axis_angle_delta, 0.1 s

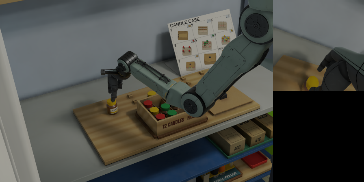R 760 51 942, 10 18 -98, 87 -50 0, 32, tips 19 21 148, 20 91 149, 8 53 89, -13 48 80. Base. Camera -394 895 1860, 64 -55 -54, -68 -74 -5

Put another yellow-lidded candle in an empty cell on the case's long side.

position: -0.1 0.1 -0.7; gripper: 2.9; thumb: 0.0 0.3 0.0; index: -0.1 -0.2 0.0; middle: 0.0 0.0 -0.1; ring: 0.0 0.0 0.0
base: 0.0 0.0 0.0
